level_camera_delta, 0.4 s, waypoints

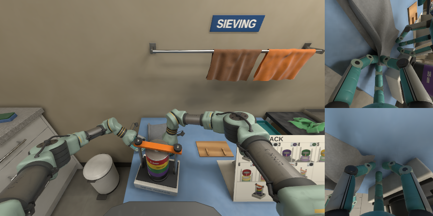R 27 623 404, -14 97 -20, 2 -20 -98, 18, tips 0 -17 147, 15 9 146, -15 9 146. L -107 620 445, 76 64 -11, 65 -75 12, 2, tips 0 10 146, 7 -4 145, -8 -5 145. Base. Head 0 36. Camera 1441, 0 59 81, 100 0 0

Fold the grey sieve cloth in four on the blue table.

R500502499500500500503t500496502i500500500m500500500 L499497500500500500507t500505500i505497501m496498501 B500500500 E500499
